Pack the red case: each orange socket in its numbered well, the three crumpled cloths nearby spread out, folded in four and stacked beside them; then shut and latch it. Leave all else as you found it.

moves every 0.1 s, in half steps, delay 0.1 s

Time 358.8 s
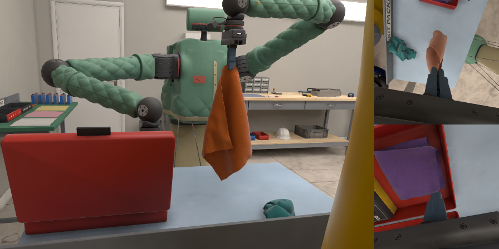C513 R474595470504599486598499521000e367516545 L540505503500600501479499598002e649444567

hold
hold
hold
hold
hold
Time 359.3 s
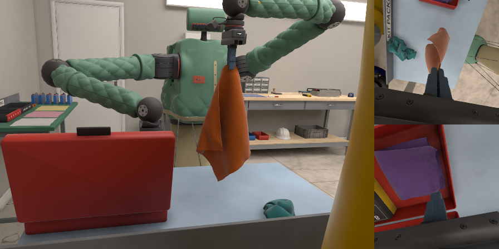C513 R474595470504599486598499521000e367516545 L540505503500600501479499598002e649444567

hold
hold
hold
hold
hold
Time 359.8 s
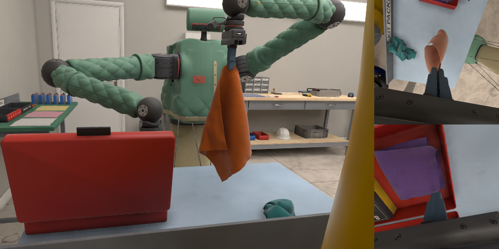C513 R474595470504599486598499521000e367516545 L540505503500600501479499598002e649444567

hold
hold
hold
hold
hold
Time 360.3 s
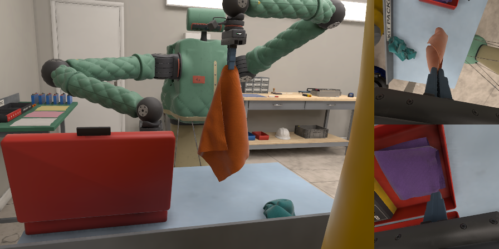C513 R474595470504599486598499521000e367516545 L540505503500600501479499598002e649444567

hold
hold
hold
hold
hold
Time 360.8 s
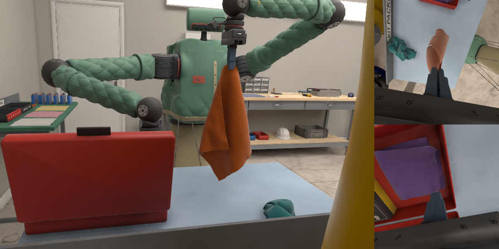C513 R474595470504599486598499521000e367516545 L540505503500600501479499598002e649444567

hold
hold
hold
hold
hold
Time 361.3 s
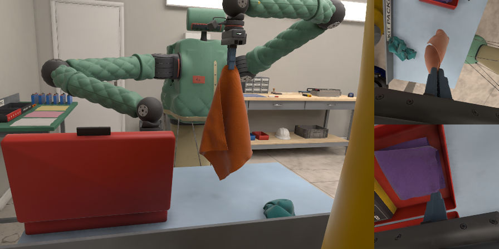C513 R474595470504599486598499521000e367516545 L540505503500600501479499598002e649444567

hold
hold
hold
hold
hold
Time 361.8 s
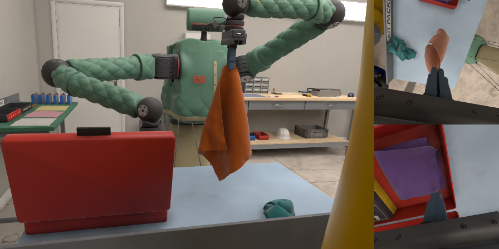C513 R474595470504599486598499521000e367516545 L540505503500600501479499598002e649444567

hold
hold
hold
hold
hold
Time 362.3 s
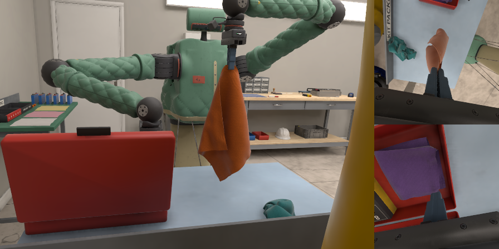C513 R474595470504599486598499521000e367516545 L540505503500600501479499598002e649444567

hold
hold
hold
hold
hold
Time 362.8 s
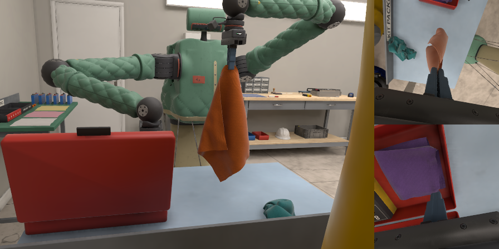C513 R474595470504599486598499521000e367516545 L540505503500600501479499598002e649444567

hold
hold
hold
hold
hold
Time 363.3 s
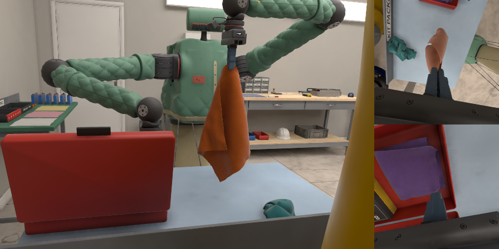C513 R474595470504599486598499521000e367516545 L540505503500600501479499598002e649444567

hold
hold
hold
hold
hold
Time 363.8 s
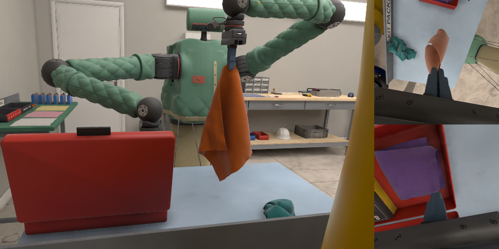C513 R474595470504599486598499521000e367516545 L540505503500600501479499598002e649444567

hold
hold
R502494504502502500536
R503492506504504498500 L502496504500502498500
R503488508507506495500 L502496504500506498500
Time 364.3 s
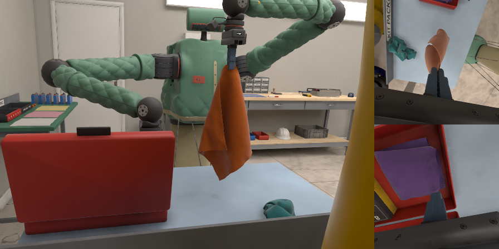C513 R474594470504599487598499520000e367515545 L540505503500600501479499598002e649444567

R503484510511508493500 L502496504498510500500
R505480514513510491500 L502496504498514502500
R509478517515514489500 L504496504500516500500e493510489
R508474519519518488500 L504496504500518500500
R508470521521518486500 L502496504500518500500
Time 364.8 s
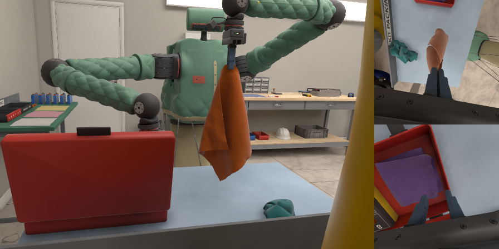C513 R475590473511599498599489509036e366515546 L540505503501600500491500600002e650445567

R508470521521518486500 L502498504500518500500
R508470521521518486500 L502496504500520500500
R508470519521518484500 L502496504500522500500
R508470519520518484500 L502496504500520500500
R510470519519518486500e500500500 L502496504498520500500e493510489
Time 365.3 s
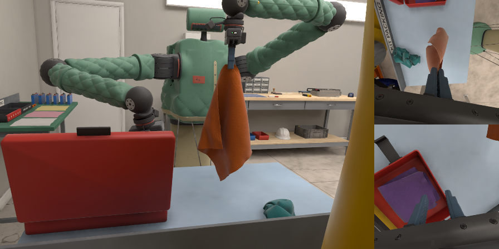C513 R477583478527595515596475488036e363515549 L540505503501600501510499599002e650448565

R510472521521518486500e502502498 L504494504498520500500
R512474519521518484500e500504500 L504494504500520500500
R513478517521518484500 L502496504500520500500
R513482517521518486500 L502498504500522500500
R515484515521518486500 L502496504500522500500
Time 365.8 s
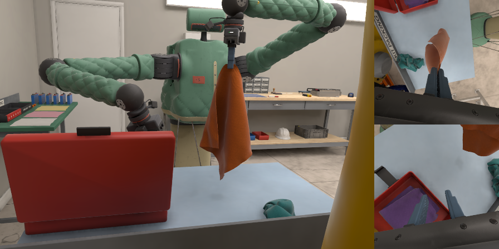C513 R480577482543586526588466467036e361515552 L540504503501600500529500596002e651449565

R517488516521518484500 L502498504500520500500
R517492516521518486500 L502498502500520500500
R519492514521520486500 L504498502500520500500e493514487
R519492514521518484500 L504496504500520500500
R517492514521518484500 L502496504500520500500
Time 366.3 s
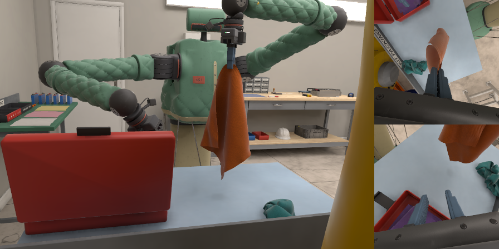C513 R484575486560573534575464445036e360518554 L540505503501600500547499588002e651451564

R517492514519518486500 L500496504500522502500
R517492514521520486500 L502496502500522502500
R519490512521518484500 L504498502500520500500
R519492512520518484500 L502498504500520500500e491510487
R517492512520518484500 L502498504500520500500
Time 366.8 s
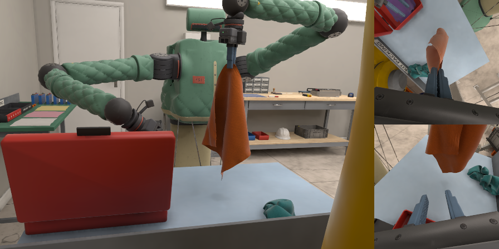C513 R488573488575556535559467426036e357521557 L540505503500600500563500578002e652454563

R515492511521518486500 L502496504500520500500
R515492511521518486500 L502496504500520500500
R517492512521520484500 L502496502500520500500
R517490510520520484500 L502498502500520500500
R517492510521518486500 L502498504500522500500
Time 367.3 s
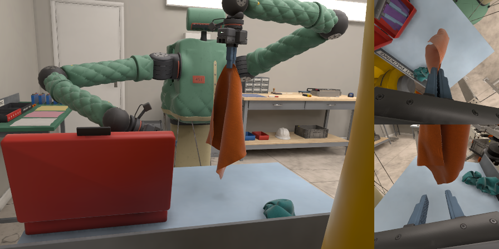C513 R493572491588538530540477411036e355525561 L540504503501600500577499564002e652456562

R515492509521518486500 L502498504500520500500e491510489
R515492509520518484500 L502498502500520500500
R513492509519518486500 L502496504498520500500
R513492509519518486500 L502496504500520500500
R513492509517516487500 L504496504500516500500
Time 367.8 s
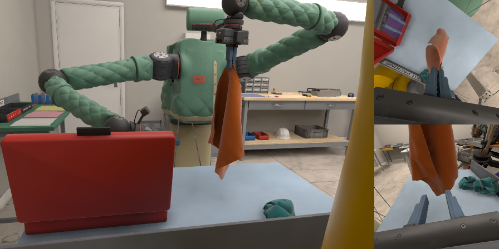C513 R496571492596521520522491403036e353528565 L540505504501600500588499548002e652458561

R511494507515512489500 L502498502500514500500
R510494505511510491500 L502498502500512500500
R506494505507506495500 L502496502500508500500
R504494504504504496500
L502498504500502502500
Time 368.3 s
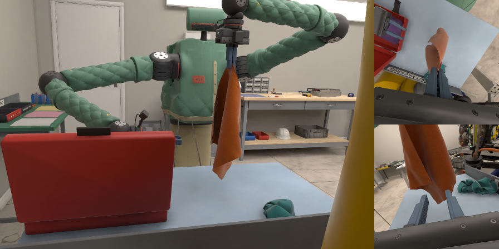C513 R498570493599511512512500401036e352530567 L540504503501600500592499539002e652459561

hold
hold
R502498502
hold
hold
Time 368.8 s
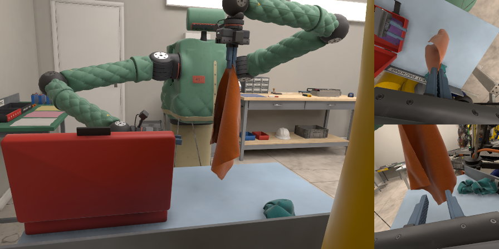C513 R498570493599510512512500401036e352530567 L540505503500600500592500538002e653459561

L502496504
hold
hold
hold
hold
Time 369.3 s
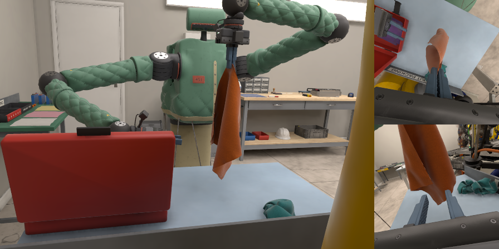C513 R498570493599510512512500401036e352530567 L540504503500600500592500538002e653459561

hold
hold
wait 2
R504496504500500500494 L502496504500502500500
R506496505 L502496502500504500500
R507496507 L502498502500508500500
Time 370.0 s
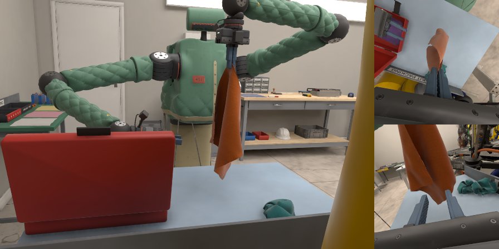C513 R499570494599510512512500401030e352530567 L540504503500600500593500537002e652459561

R509498509500498502500 L502498504500510500500
R511498509500496502500 L502496504498512500500e491504493
R515496509 L502496504498516500500
R517496514500496502500 L502496504500520500500
R519496516498494502500 L504498502500522500500
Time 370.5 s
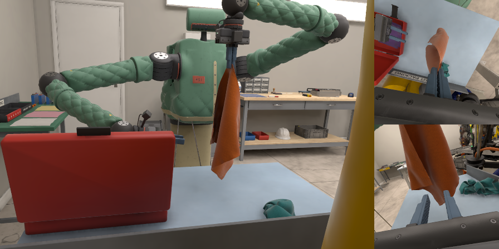C513 R502570496598512514514501401030e353531566 L540504504501600500597499524002e652460560

R521498516498494502500 L504498502500524500500
R523498516500494502500 L502496504500526500500
R523496516500494502500 L502496504500526500500e491512489
R523498518500494502500 L502498504500526500500
R523498518500494502500 L502496504500526500500
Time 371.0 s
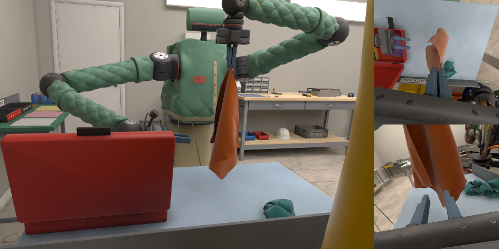C513 R507570499597513520520500402030e356531562 L540505503501600500600499501002e653463559

R523498516500494502500 L502496504500526500500
R521496514498494504500 L502498502500526500500
R521496516498494504500 L502498502500526500500e493514489
R523498516500494502500 L502496504500528500500
R523498516500494502500 L502496504500526502500
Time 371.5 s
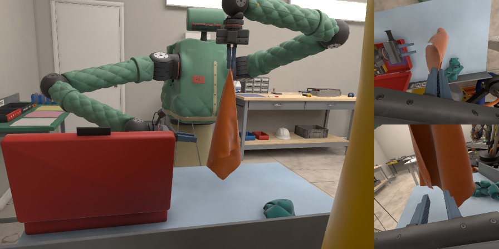C513 R512570503596515525525500403030e358532558 L540504503501600500598499478002e653465558

R521498516500494502500 L502498504500524502500
R519496516500496502500e518498477 L502496502500524500500
R519496514500496502500e516500479 L502496504500522500500
R515496511498496502500e518508481 L502498504500518500500
R513498511e518510483 L502498504500514500500
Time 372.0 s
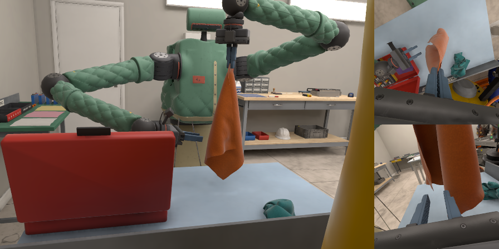C513 R517570506594517529529500404030e361532555 L540504503500600500591500458002e653468558

R511498509500498500500e513504485 L502496502500510500500
R507498509500498500500e511502487 L502496504500508500500
R505496507500498502500e511506489 L502498504500506500500
Re509506491
hold
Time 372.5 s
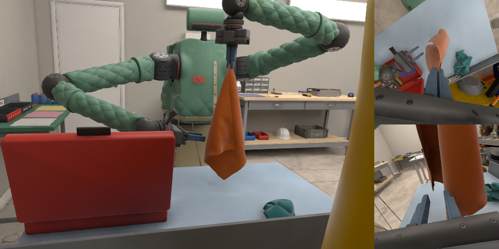C513 R519570507594518531531500405030e362531554 L540505503500600500587500450002e653468557

hold
hold
hold
hold
hold
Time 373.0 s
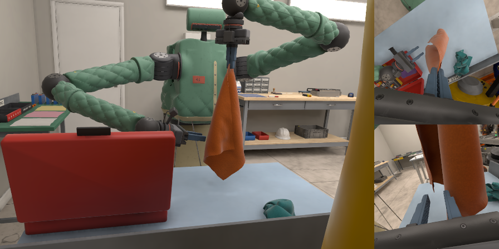C513 R519570507593518531531500405030e362531554 L540505503500600500587500450002e653468557

hold
hold
hold
hold
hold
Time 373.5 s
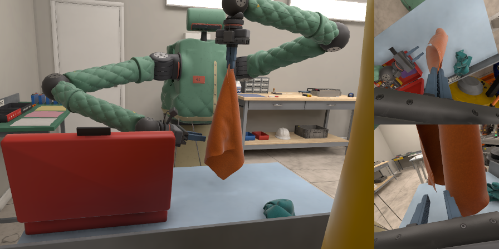C513 R519570507593518531531500405030e362531554 L540505503500600500587500450002e653468557

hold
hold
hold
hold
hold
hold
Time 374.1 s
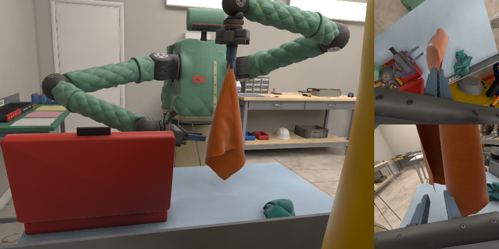C513 R519570507593518531531500405030e362531554 L540505503500600500587500450002e653468557

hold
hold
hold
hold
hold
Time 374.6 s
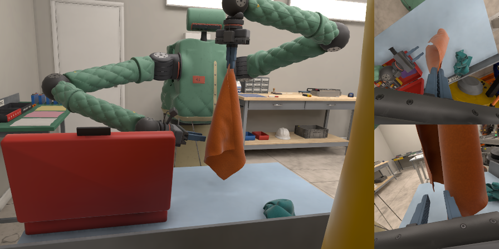C513 R519570507593518531531500405030e362531554 L540505503500600500587500450002e653468557

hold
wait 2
R506498505
R511500507
R521502510
R529502513
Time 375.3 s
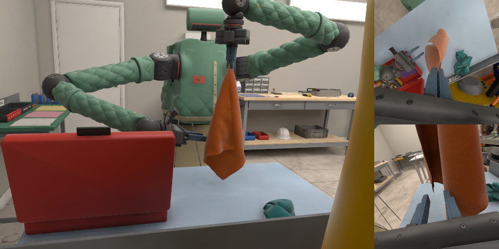C513 R521571508593518531531500405030e363532552 L540505503501600500587500450002e653468557

R537502515
R539504515
R539506515
R539504517
R535504515
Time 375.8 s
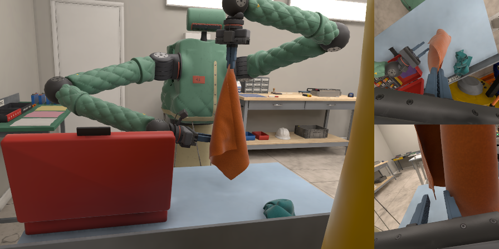C513 R531573512593518531531500405030e368535547 L540505503500600500587500450002e653468557

R531504515
R523502512
R515498509
hold
R504498502
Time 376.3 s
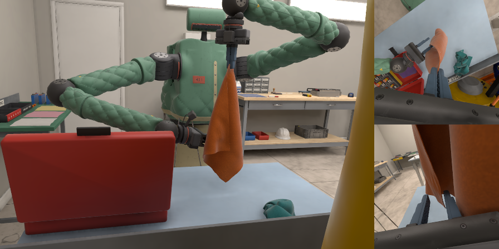C513 R536574514593518531531500405030e371536545 L540505503500600500587500450002e653468557

R502498502
hold
hold
hold
R502496502500500500470
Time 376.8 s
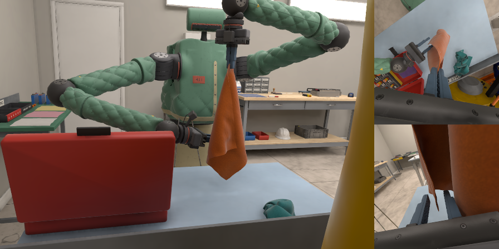C513 R537574514593518531531500405030e372536545 L540505503501600500587500450002e653468557

hold
hold
hold
hold
hold
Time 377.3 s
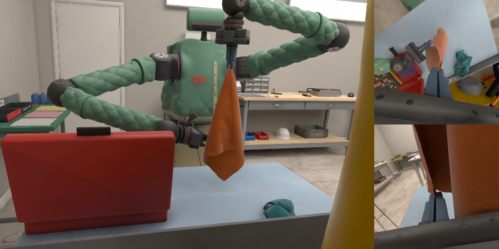C513 R537574514594518531531501405002e372536545 L540505503500600500587500450002e653468557

hold
hold
hold
hold
hold
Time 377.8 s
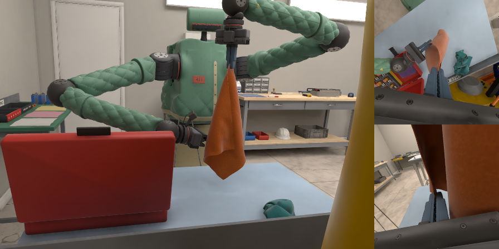C513 R537574514594518531531501405002e372536545 L540505503500600500587500450002e653468557

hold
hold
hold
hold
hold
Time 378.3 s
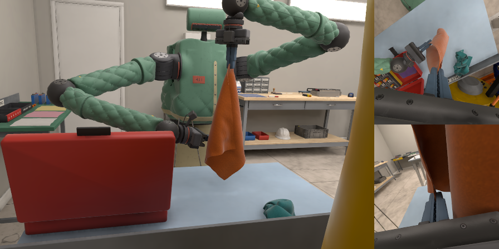C513 R537574514594518531531501405002e372536545 L540505503500600500587500450002e653468557

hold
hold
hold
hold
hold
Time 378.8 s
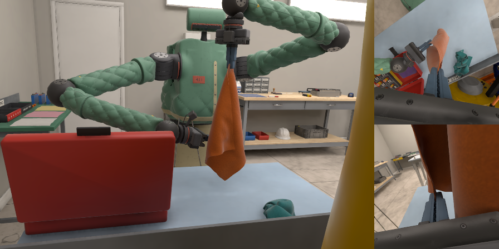C513 R537574514594518531531501405002e372536545 L540505503500600500587500450002e653468557

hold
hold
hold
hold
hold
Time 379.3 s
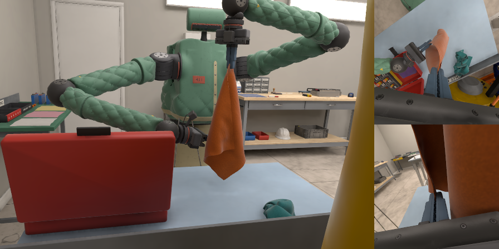C513 R537574514594518531531501405002e372536545 L540505503500600500587500450002e653468557

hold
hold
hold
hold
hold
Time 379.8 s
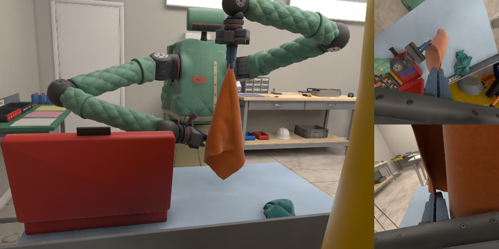C513 R537574514594518531531501405002e372536545 L540505503500600500587500450002e653468557

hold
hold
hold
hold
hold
